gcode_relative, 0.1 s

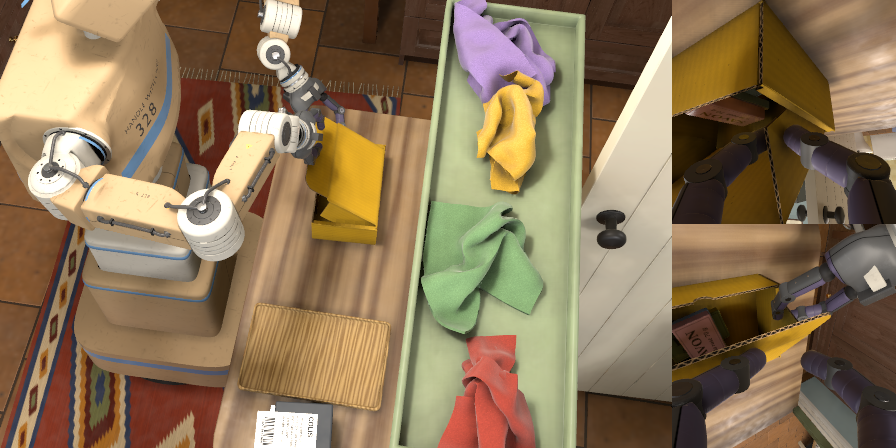R 427 15 211, 21 56 -80, 0 82 57, 25, tips 0 -21 146, 0 20 147. L 459 100 97, 65 -36 -67, 48 88 0, 1, tips 0 8 146, 0 -10 148. Base. Camera 584 -960 1646, -6 48 -88, 99 14 1

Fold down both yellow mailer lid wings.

T1 G91 G1 X-1.6 Y1.2 Z-0.6 A0.0 B0.0 C0.0 S25.2
T2 G91 G1 X-15.6 Y8.9 Z2.9 A0.0 B0.0 C0.0 S16.6
T2 M100 (thumb) 0.0 7.7 0.2
T2 M100 (index) 0.0 -7.1 -0.6
